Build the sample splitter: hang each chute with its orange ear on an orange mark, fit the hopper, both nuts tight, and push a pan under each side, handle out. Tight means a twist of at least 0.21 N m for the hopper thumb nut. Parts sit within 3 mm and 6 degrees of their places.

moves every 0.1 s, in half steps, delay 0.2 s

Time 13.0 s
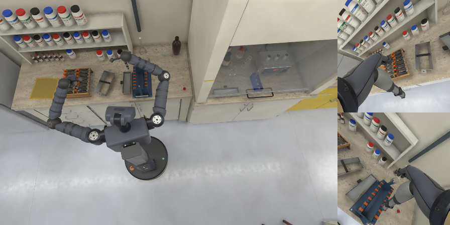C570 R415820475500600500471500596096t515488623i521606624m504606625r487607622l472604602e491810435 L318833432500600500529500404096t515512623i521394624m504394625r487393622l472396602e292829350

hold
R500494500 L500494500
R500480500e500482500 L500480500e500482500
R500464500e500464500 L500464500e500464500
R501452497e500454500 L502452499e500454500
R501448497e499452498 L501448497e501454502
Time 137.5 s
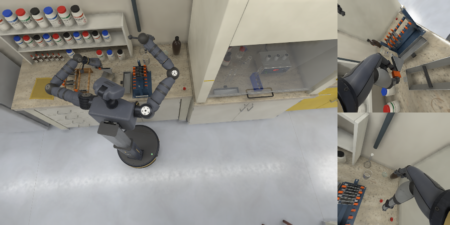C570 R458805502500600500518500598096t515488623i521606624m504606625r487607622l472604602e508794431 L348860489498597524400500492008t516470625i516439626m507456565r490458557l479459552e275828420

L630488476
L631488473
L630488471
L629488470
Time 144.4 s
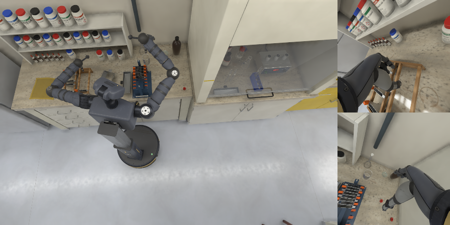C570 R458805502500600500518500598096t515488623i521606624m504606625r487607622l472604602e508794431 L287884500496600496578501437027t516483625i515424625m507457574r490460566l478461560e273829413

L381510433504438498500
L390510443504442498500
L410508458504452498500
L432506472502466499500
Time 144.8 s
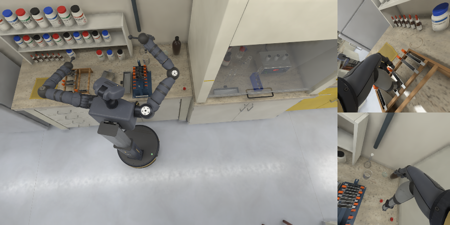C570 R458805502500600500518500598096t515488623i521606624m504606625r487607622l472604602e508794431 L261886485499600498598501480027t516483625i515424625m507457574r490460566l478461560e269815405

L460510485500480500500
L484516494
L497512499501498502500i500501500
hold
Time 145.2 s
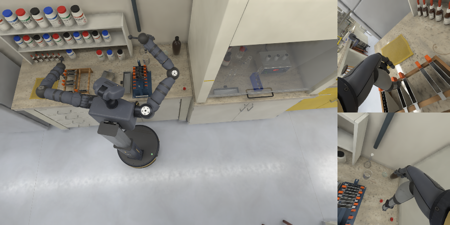C570 R458805502500600500518500598096t515488623i521606624m504606625r487607622l472604602e508794431 L246888479501600500600499507027t516483625i515424625m507457574r490460566l478461560e269812404

hold
hold
hold
hold
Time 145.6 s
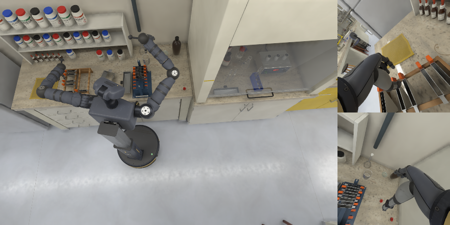C570 R458805502500600500518500598096t515488623i521606624m504606625r487607622l472604602e508794431 L245889478500600500600500508027t516483625i515425625m507457574r490460566l478461560e269813404

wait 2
L500508500t500495500i500503500
L501520502t500494500i500504500
L499532503i500504500
L499540503t500495499i500504500
L498536501t499495499i499504500
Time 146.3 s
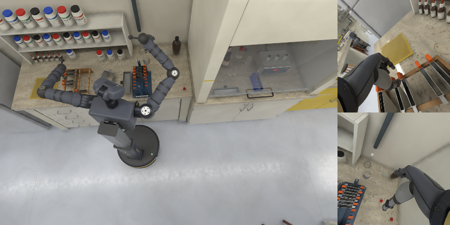C570 R458805502500600500518500598096t515488623i521606624m504606625r487607622l472604602e508794431 L245892479500600500600500508021t516478625i515428625m507457574r490460566l478461560e269814405

L500526500t499496500i499504500
L500512500t500497500i500504500
Lt500497500i500505500
Lt500496500i500505500
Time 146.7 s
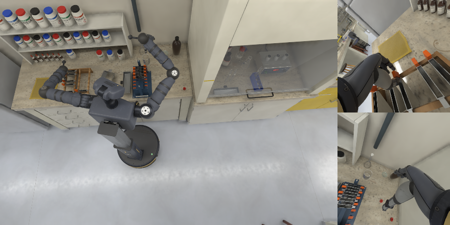C570 R458805502500600500518500598096t515488623i521606624m504606625r487607622l472604602e508794431 L245899479500600500600500508014t515473624i515432625m507457574r490460566l478461560e270818406

Li501505500
Lt500496500i501505500
Lt500498499i500504499
Lt501494498i501507498m500500497r500499498l501499498
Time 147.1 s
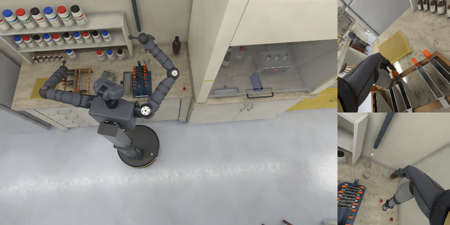C570 R458805502500600500518500598096t515488623i521606624m504606625r487607622l472604602e508794431 L245899479500600500600500508009t515470625i515437626m507457574r490460566l478461560e270819406

Lt501493498r500500497
Lt501491498i501507498m500500497r500500497l501500497
Lm500500497r500500497l500500497
L500498500m500500497r500500497
L500488500t500493498m500500497r500500497l500500498
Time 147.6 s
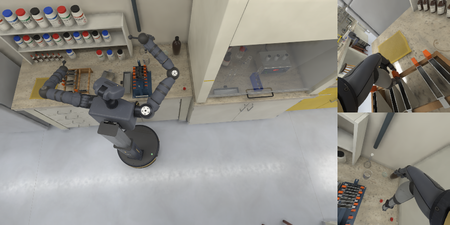C570 R458805502500600500518500598096t515488623i521606624m504606625r487607622l472604602e508794431 L245899479500600500600500508008t515470624i516438625m507457571r490460563l479461557e270819406

L500474500m500500497r500499497l500499498
L500454500
L500434500t501492498m500499498l500499498
L502422499m500499498r499499499
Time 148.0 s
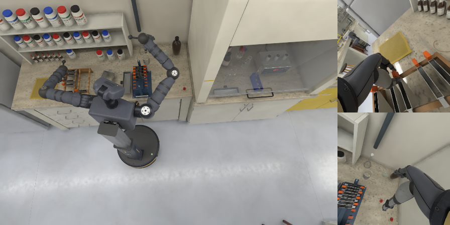C570 R458805502500600500518500598096t515488623i521606624m504606625r487607622l472604602e508794431 L245896479500600500600500508008t515470624i515438625m507457567r490460559l479460554e270817406

L502418499
L509418500497502499500e499478483
L520422504497508499500e499484483
L552444512499524498500
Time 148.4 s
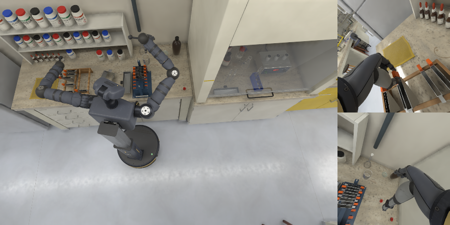C570 R458805502500600500518500598096t515488623i521606624m504606625r487607622l472604602e508794431 L245881479500600500600500508008t515470624i515438625m507456565r490458558l478459552e269810403

L583466519500538500500
L610480529500548500500
L625488537500554500500
L631492541499558498500
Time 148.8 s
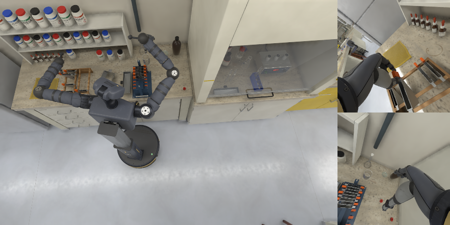C570 R458805502500600500518500598096t515488623i521606624m504606625r487607622l472604602e508794431 L255869482500600499600500492008t515470624i515438625m507456565r490458558l478459552e269807400

L630492544501558497500
L627490543501558497500
L628490540501558497500
L629490538500558500500
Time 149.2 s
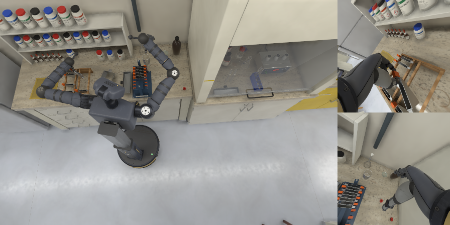C570 R458805502500600500518500598096t515488623i521606624m504606625r487607622l472604602e508794431 L282867490500600499588500452008t515470624i515438625m507456565r490458558l478459552e269814405

L630490535500556500500
L631490530501556497500e535558561
L630490524501558497500
L628490516500558500500
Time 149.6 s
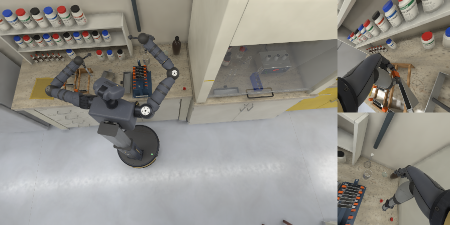C570 R458805502500600500518500598096t515488623i521606624m504606625r487607622l472604602e508794431 L310864498500600499560500420008t515470624i515438625m507456565r490458558l478459552e274831417

L630490511500558500500
L630490504501558497500
L629490498501558497500
L627490490499556498500
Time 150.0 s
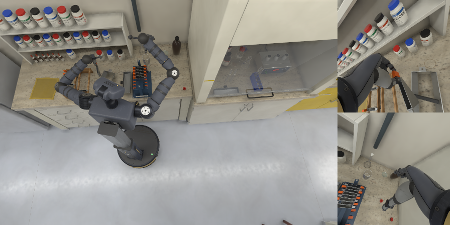C570 R458805502500600500518500598096t515488623i521606624m504606625r487607622l472604602e508794431 L337862503500600499521500402008t515470624i515438625m507456565r490458558l478459552e284841430

L627490484499556498500
L629490478499558498500
L628490472500558500500e563508550
L627490466502558499500
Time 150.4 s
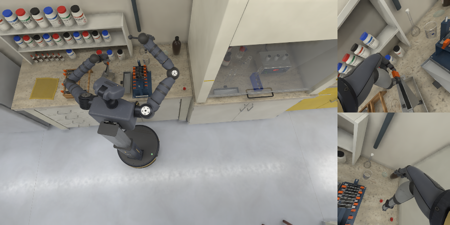C570 R458805502500600500518500598096t515488623i521606624m504606625r487607622l472604602e508794431 L365860501500600499479499402008t515470624i515438625m507456565r490458558l478459552e296846442

L628488461501558497500
L628488457499556498500
L627488455499556498500
L628490453499558498500
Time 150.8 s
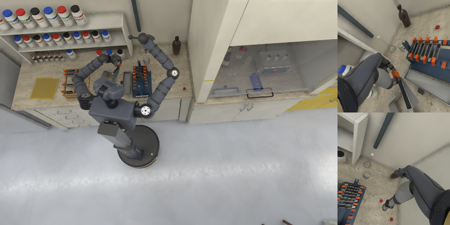C570 R458805502500600500518500598096t515488623i521606624m504606625r487607622l472604602e508794431 L392858495500600500440500420008t515470624i515438625m507456565r490458558l478459552e311848453

L628490453499558498500
L624490454499556498500
L619490457501554497500
L603490466502546499500
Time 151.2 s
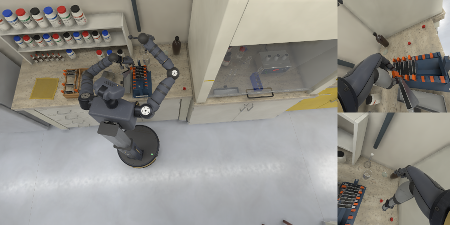C570 R458805502500600500518500598096t515488623i521606624m504606625r487607622l472604602e508794431 L420856485500600499412500452008t515470624i515438625m507456565r490458558l478459552e331848462

L583492475500536500500
L555494486499524498500
L533496491501516497500
L514498496
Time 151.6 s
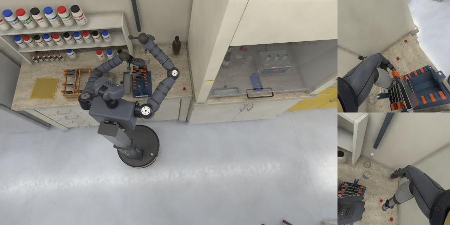C570 R458805502500600500518500598096t515488623i521606624m504606625r487607622l472604602e508794431 L442854478500600499401500485008t515470624i515438625m507456565r490458558l478459552e350845465

L502500499
hold
hold
hold
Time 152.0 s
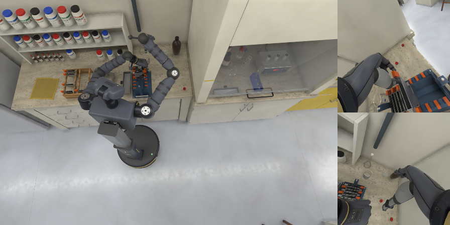C570 R458805502500600500518500598096t515488623i521606624m504606625r487607622l472604602e508794431 L447854477501600500400501492008t515470624i515438625m507456565r490458558l478459552e354844465

hold
hold
hold
hold
L499508498499500503500
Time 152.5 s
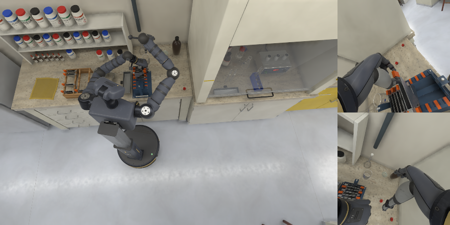C570 R458805502500600500518500598096t515488623i521606624m504606625r487607622l472604602e508794431 L447854477501600500400501492008t515470624i515438625m507456565r490458558l478459552e354844465

L498520496500502504500
L498540495502502504500
L498556495503500503500
L498570496
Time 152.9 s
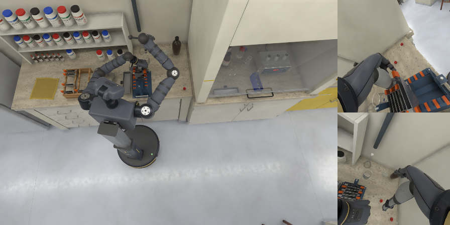C570 R458805502500600500518500598096t515488623i521606624m504606625r487607622l472604602e508794431 L447857476499600500400499492008t515470624i515438625m507456565r490458558l478459552e354845465

L499574498
L497572499
L498562501
L495548504
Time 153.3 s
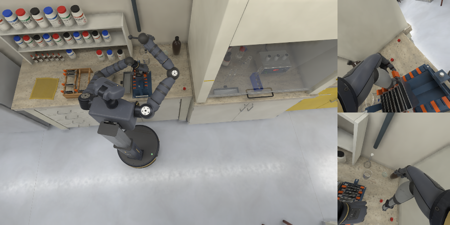C570 R458805502500600500518500598096t515488623i521606624m504606625r487607622l472604602e508794431 L446872476498600501400498492008t515470624i515438625m507456565r490458558l478459552e352852462

L494534505
L493524503
L494518501
L496514500
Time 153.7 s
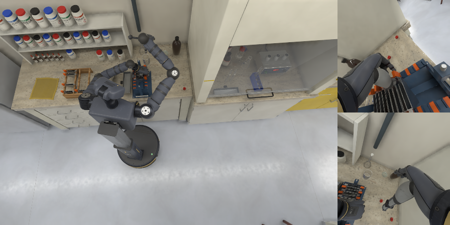C570 R458805502500600500518500598096t515488623i521606624m504606625r487607622l472604602e508794431 L445881477498600501400498492008t515470624i515438625m507456565r490458558l478459552e349858459

L498510501
L500506500
hold
hold
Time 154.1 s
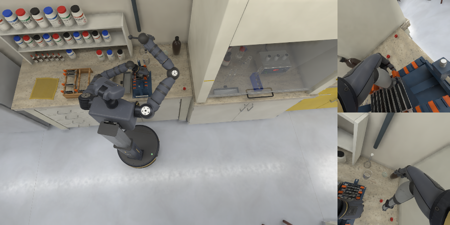C570 R458805502500600500518500598096t515488623i521606624m504606625r487607622l472604602e508794431 L445884477498600501400498492008t515470624i515438625m507456565r490458558l478459552e348859459

hold
hold
Lt500496499i500504499
L500496500t500499500i500500501
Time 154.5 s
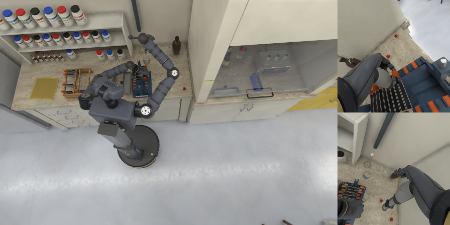C570 R458805502500600500518500598096t515488623i521606624m504606625r487607622l472604602e508794431 L445884477498600501400498492008t515470624i515438625m507456565r490458558l478459552e348859458

L500488500t500502500i500498500
L500476500t500503500i500498500
L497454499t500504500i500497499
L490438498t500507500i500492500m500500502r500500502l500500502
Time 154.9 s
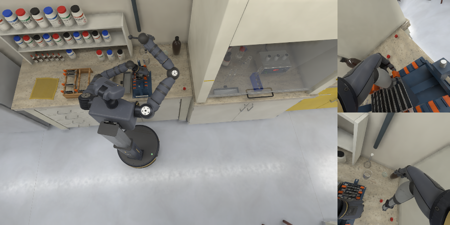C570 R458805502500600500518500598096t515488623i521606624m504606625r487607622l472604602e508794431 L445883477498600501400498492011t515471624i515436626m507456565r490458558l478459552e348859459

L465448501t500509500i500489500m500499504r500501504l501502503
L435470503503500501500m499500506l501502503
L404490507m499500506r500500504l501502503
L382504510504502500500m500501505r500499503l500500502
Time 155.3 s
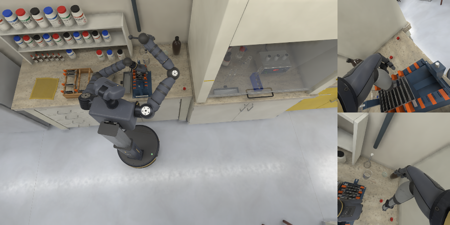C570 R459805502500600500518500598096t515488623i521606624m504606625r487607622l472604602e508794431 L440872477498600501400498492024t515480624i515427626m507455568r490459561l479461555e347855461

L370514513504502500500m500501503r500500502l500500502
L368514514504500500500r500500502
L369514512504500500500m500500501l500500502e380488449
L371512511504500500500
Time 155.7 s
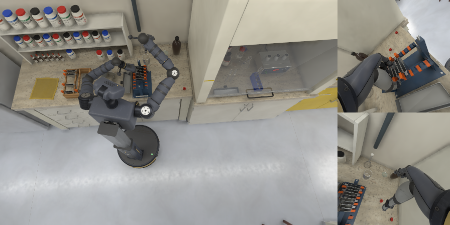C570 R458805502500600500518500598096t515488623i521606624m504606625r487607622l472604602e508794431 L418873479498600505400498493027t515482624i515424626m506456573r490459564l479461557e326856456

L369512507504500500500r500501501
L368514505505500502500
L368514499
L370512494503500501500
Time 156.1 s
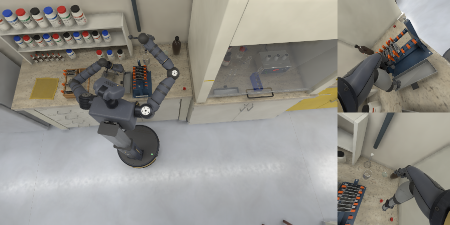C570 R458805502500600500518500598096t515488623i521606624m504606625r487607622l472604602e508794431 L387876481499600509400499492027t515482624i515424626m506456574r490459566l478461559e300852443

L372512488504500500500
L373514483504500500500
L375514476504500500500
L374514470505500502500
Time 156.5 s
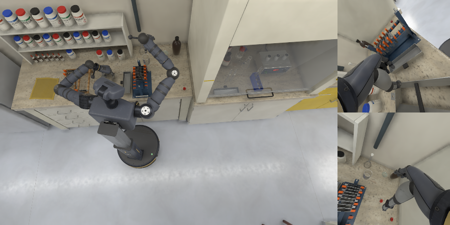C570 R458805502500600500518500598096t515488623i521606624m504606625r487607622l472604602e508794431 L359879480498599513400499492027t515482624i515424626m506456574r490460566l478461559e280842424

L374512465505502502500
L375512463504500500500e493350431
L375512458504500500500e503388435
L374512454506500499500
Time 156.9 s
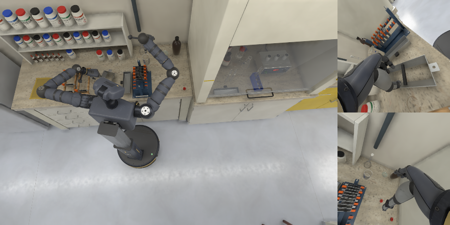C570 R458805502500600500518500598096t515488623i521606624m504606625r487607622l472604602e508794431 L332882473498599516400499493027t515482624i515424626m506456574r490460566l478461559e269813405

L374512450506500499500
L376512449504500500500
L381512451505502502500e501498449
L391512455e496516449
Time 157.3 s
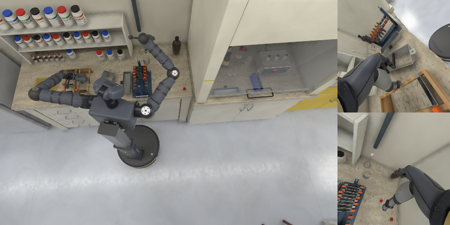C570 R458805502500600500518500598096t515488623i521606624m504606625r487607622l472604602e508794431 L305884463498598521400500492027t515482624i515424626m506456574r490460566l478461559e271795391

L412510466503500501500e497518464
L432510476e497516479
L459514488e496520491
L483516497e497516497
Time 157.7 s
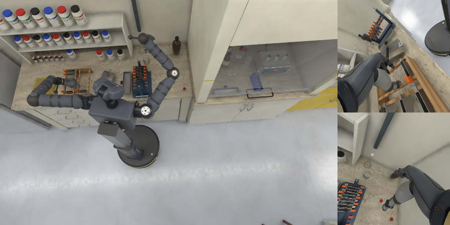C570 R458805502500600500518500598096t515488623i521606624m504606625r487607622l472604602e508794431 L284886455498597524400500492027t515482624i515424626m506456574r490460566l478461559e271796381

L497512499
hold
hold
hold
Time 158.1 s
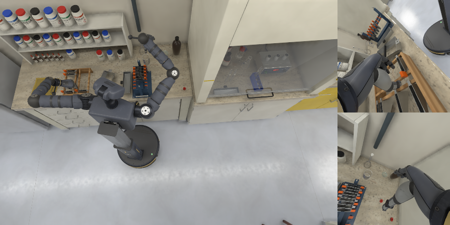C570 R458805502500600500518500598096t515488623i521606624m504606625r487607622l472604602e508794431 L280889454498597523400500492027t515482624i515424626m506456574r490460566l478461559e270799380

hold
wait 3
L500510500502502499500t500496500i500505500
L502520499t500495500i500506500
L501532497t500495500i500506500
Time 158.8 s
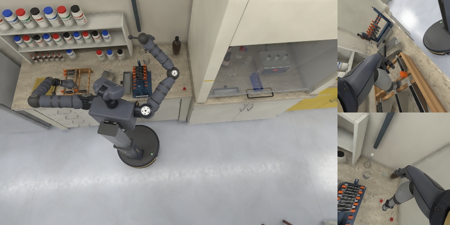C570 R458805502500600500518500598096t515488623i521606624m504606625r487607622l472604602e508794431 L280889453498597523400500492027t515482624i515424626m506456574r490460566l478461559e270799380

L499540498t500496500i500506500
L499536498t500496500i500506500
L501526497t500496500i500506500
L502512499t500496500i500506500
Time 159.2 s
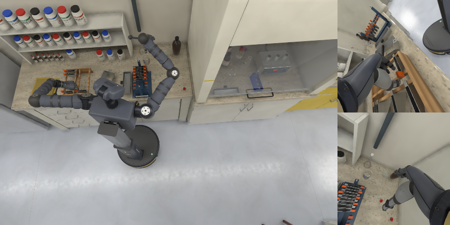C570 R458805502500600500518500598096t515488623i521606624m504606625r487607622l472604602e508794431 L280895453498597524400500493018t515477624i515431626m506456574r490460566l478461559e269802382

L502504499t500496500i501507500
Lt500495500i501507500
Lt500499500i500503499
Lt500494498i500507497m500500499r500500499l501499499
